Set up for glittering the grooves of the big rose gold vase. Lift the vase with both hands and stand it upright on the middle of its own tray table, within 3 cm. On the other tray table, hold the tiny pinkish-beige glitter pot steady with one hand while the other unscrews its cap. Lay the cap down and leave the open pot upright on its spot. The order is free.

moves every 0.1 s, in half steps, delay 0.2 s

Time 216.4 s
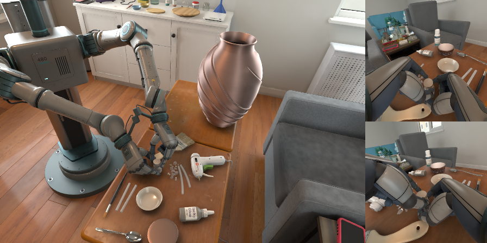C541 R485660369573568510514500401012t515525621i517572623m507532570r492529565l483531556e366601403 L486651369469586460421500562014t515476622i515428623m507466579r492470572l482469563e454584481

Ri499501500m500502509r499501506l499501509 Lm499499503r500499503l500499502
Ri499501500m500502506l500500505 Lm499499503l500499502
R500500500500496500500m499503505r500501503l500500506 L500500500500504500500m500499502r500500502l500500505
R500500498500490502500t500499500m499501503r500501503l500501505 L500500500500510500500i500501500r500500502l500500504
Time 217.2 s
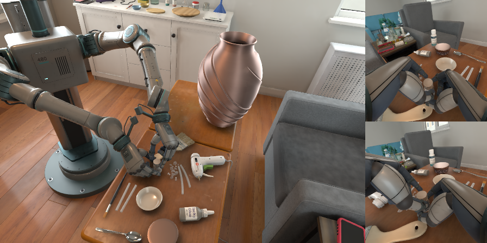C541 R485661369571568517524500403017t515522621i515573623m506536584r492531576l482532569e365601402 L486651369466587464427500568017t514478622i515428623m506464586r491469578l482468569e456587482

R501500496500470500500 L502500498500526500500
R501502494498470500500m500500502 L504500497500526500500
R501504494498472500500 L502500498500524500500
R499502496500476500500 L500500498500520500500
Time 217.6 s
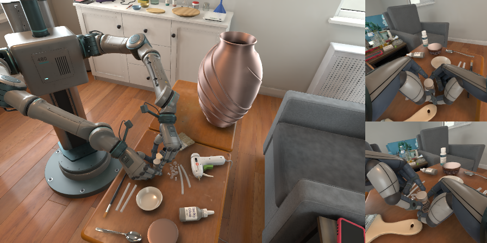C541 R485660368566568531542501409018t515522621i515573623m507537586r491532578l482532570e362605399 L486651369460587470440500580017t514478622i515428623m506464587r491469578l482468570e459597482

R500502498500482500500 L500500498498514500500
L500500500498508500500
R500502502498496500500 L500500500500502500500
hold
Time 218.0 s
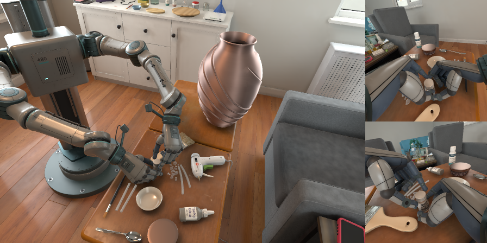C541 R485661368560568543558501418018t515522621i515573623m507536587r492532578l482533570e361617398 L486651368456587476453500588017t514478622i515428623m506464587r491469578l482468570e458602479

hold
R500500502 L498500498
Rt500504500i500497500 Lt501494500i500505500
hold
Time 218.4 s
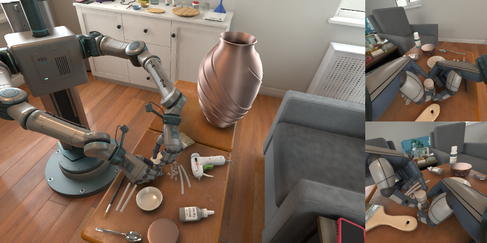C541 R485661368559568543559500419018t515522621i515573623m507536587r492532578l482533570e362617398 L486651368456587477453500588017t514478622i515428623m506464587r491469578l482468570e457603478

Ri500497500 Li500505500
Rt500502500i500497500 Lt501490497i501512498m500501499r500501498l501500499
Rt501517495i502481496m500499497r500499497l501499498 Lt500500499i500502500m501500500r500500499l500500501
Rt500506499i501493499m500500499r500499499l501500500 Lt500493498i501507499m500501499r500500498l501500500
